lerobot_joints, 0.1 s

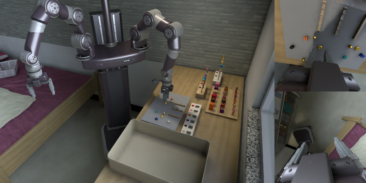R joints 46 8 41 93 0 38 -46, 309 -446 301, 0 0 -100, 0 -100 0, 94. L joints 30 46 47 100 0 -13 20, 272 310 56, 0 0 -100, 77 -64 0, 29. Torso joints 820. Base. Camera 1321 -139 951, -79 18 -59, 26 97 -4
{"right_j1.pos": 46.1, "right_j2.pos": 8.1, "right_j3.pos": 41.1, "right_j4.pos": 93.3, "right_j5.pos": 0.0, "right_j6.pos": 37.6, "right_j7.pos": -46.1, "right_grip.pos": 100, "left_j1.pos": 29.9, "left_j2.pos": 46.1, "left_j3.pos": 46.6, "left_j4.pos": 100.5, "left_j5.pos": 0.3, "left_j6.pos": -13.1, "left_j7.pos": 20.3, "left_grip.pos": 31, "t1.pos": 820.0, "forward.pos": 0.0, "left.pos": 0.0, "turn_left.pos": 0.0}

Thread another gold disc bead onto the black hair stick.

{"right_j1.pos": 46.1, "right_j2.pos": 8.1, "right_j3.pos": 41.1, "right_j4.pos": 93.3, "right_j5.pos": 0.0, "right_j6.pos": 37.6, "right_j7.pos": -46.1, "right_grip.pos": 100, "left_j1.pos": 30.0, "left_j2.pos": 46.1, "left_j3.pos": 46.5, "left_j4.pos": 100.4, "left_j5.pos": -0.2, "left_j6.pos": -13.0, "left_j7.pos": 20.5, "left_grip.pos": 31, "t1.pos": 820.0, "forward.pos": 0.0, "left.pos": 0.0, "turn_left.pos": 0.0}
